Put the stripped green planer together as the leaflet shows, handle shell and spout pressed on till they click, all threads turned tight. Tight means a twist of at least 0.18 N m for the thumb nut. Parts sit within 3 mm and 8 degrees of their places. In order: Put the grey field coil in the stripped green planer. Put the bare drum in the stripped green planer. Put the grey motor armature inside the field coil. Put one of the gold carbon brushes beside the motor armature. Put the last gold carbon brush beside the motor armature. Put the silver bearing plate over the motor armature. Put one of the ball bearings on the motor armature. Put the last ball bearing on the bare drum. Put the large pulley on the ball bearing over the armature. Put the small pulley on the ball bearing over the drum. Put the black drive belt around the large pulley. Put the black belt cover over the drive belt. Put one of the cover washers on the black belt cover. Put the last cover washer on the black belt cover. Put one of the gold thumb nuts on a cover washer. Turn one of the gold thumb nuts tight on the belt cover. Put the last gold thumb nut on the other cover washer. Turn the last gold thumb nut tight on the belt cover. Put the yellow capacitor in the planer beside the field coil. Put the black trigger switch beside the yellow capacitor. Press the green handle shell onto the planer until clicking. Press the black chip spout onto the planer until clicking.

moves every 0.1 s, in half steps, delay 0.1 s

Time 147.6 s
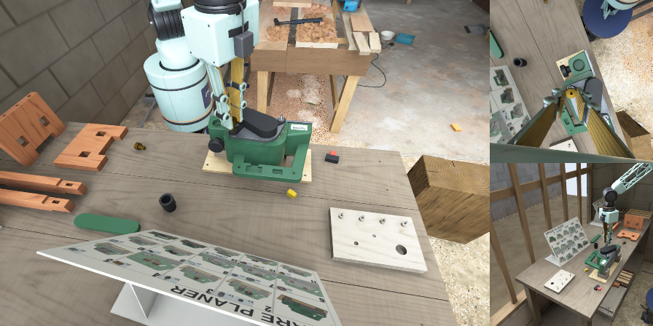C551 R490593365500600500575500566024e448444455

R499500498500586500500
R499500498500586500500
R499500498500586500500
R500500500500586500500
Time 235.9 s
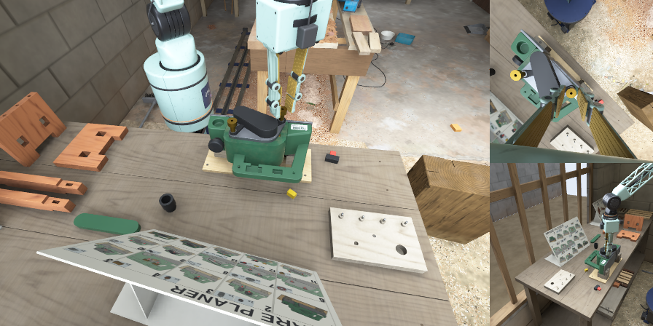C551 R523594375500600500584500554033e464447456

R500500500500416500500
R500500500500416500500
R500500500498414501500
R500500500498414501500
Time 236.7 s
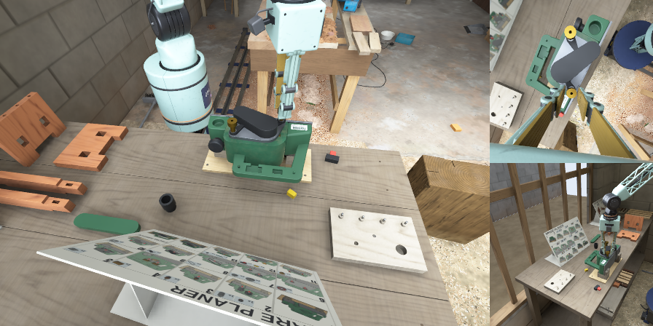C551 R523594375500600500478500598033e464447457

R500500500500414500500
R500500500500414500500
R500500500500416500467
R500500500500440500500
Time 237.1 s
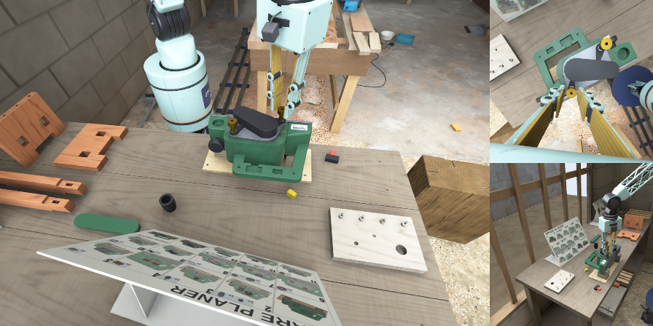C551 R523594375500600500421500561033e464447456

R500500500500474500500
hold
hold
hold
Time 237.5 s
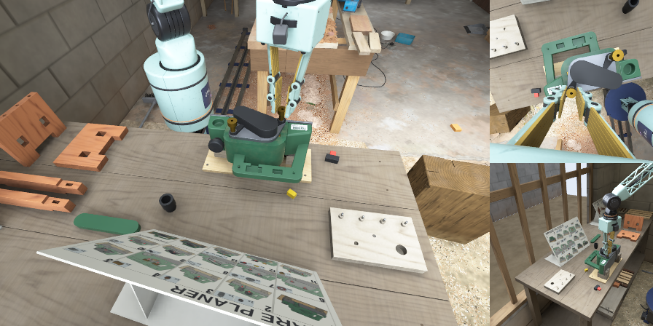C551 R523594375500600500414500552024e464447456

hold
R500500500500524500500
R500500500500558500500
R500498500500580500500
R500498500500584500500
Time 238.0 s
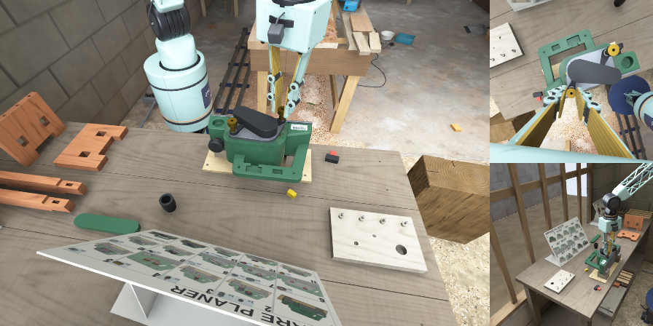C551 R523594375500600500431500572024e464447456

R500498500500584500500
R500498500500586500500
R500498500500586500500
R500496500500584500500
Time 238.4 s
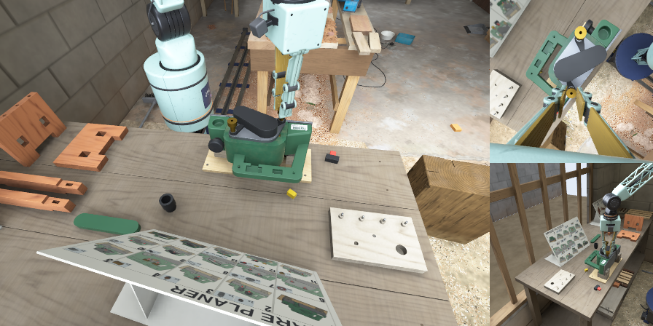C551 R523594375500600500485500599024e464447457

R500496500500584500500
R500496500500586500500
R500496500500586500500
R500496500500584500500
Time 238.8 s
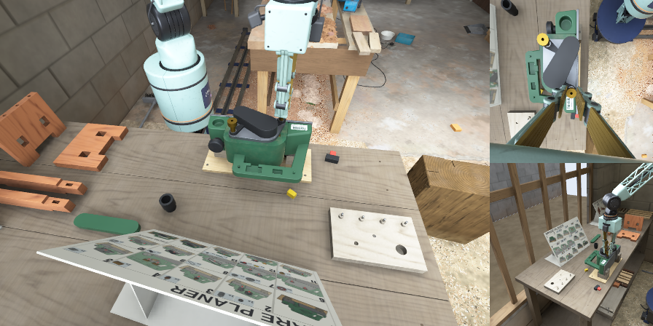C551 R523594375500600500537500593024e464447457

R500496500500584500500
R500496500500586500500
R500496500500586500500
R500496500500586500500
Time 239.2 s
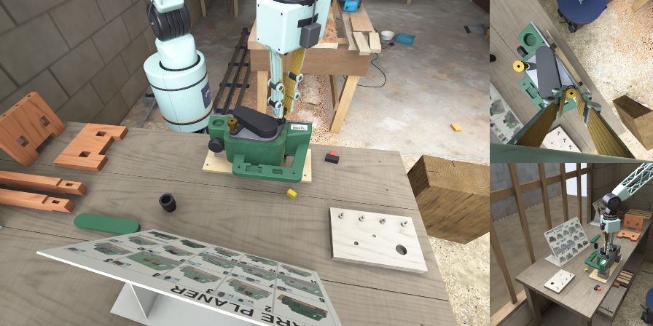C551 R523594375500600500584500555024e464447457

R500496500500586500500
R500496500500586500500
R500496500500588500500
R500496500500588500500
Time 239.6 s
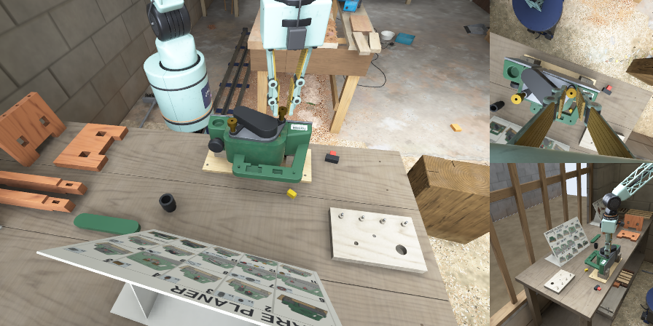C551 R523594375500600500599500489025e464447457

R500498500500586500500
R500498500500586500500
R500498500499586498500
R500498500499586498500
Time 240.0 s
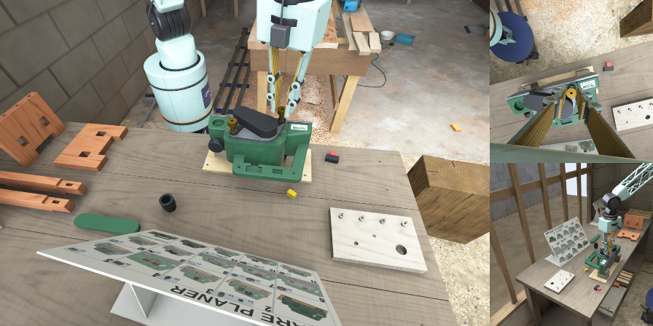C551 R523594375499600500580500440026e464447456

R500500500500586500500
R502500499500588500500
R502500499500588500500
R500500500499586498500
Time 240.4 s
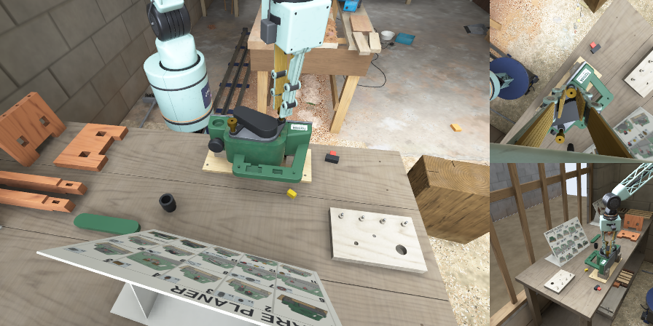C551 R523594375500600500523500403025e464447457

R500500500500586500500
R500500500500586500500
R500500500500588500500
R500500500500584500500
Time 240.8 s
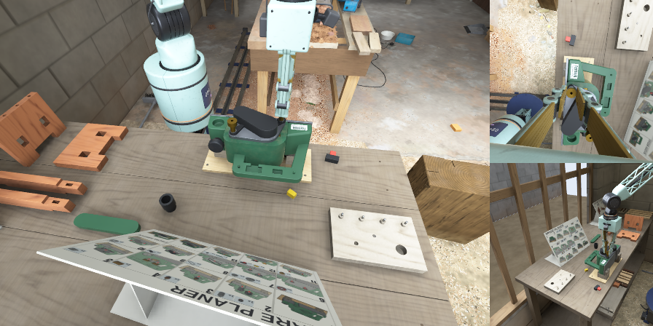C551 R523594375500600500470500405025e464447457

R500500500500560500500
R500500500500526500500
hold
hold
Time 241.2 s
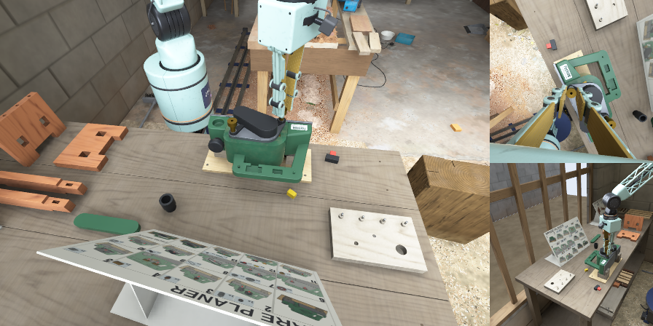C551 R523594375500600500434500425025e464447457

R500500500500500500510
hold
hold
hold
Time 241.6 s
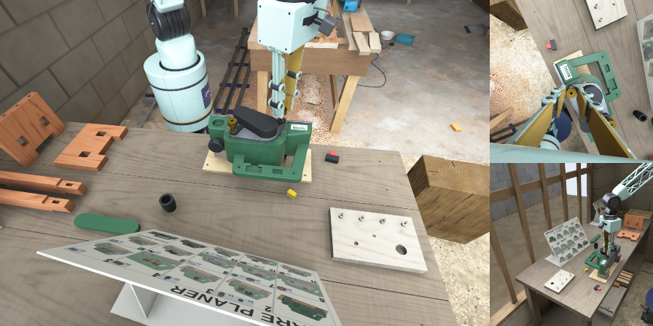C551 R523594375500600500434500425035e464447457

R500492500500500500497
R500476500
R504460493501500502500
R510452472506500506500
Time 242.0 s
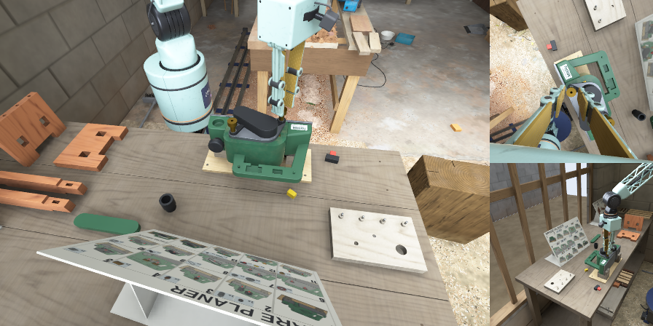C551 R523589375500600500434500425032e463446458

R518466449510500512500
R524500428513500515500
R528528420515502516500
R527544418516502518500
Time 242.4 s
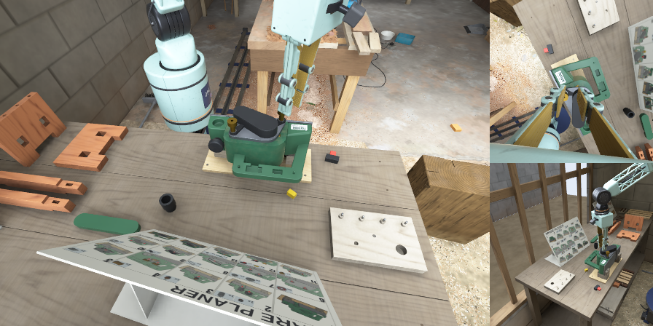C551 R528586362492599508434500425032e472456444

R525542423516500518500
R524540428514500517500
R523540430512500517500
R520540435511500515500
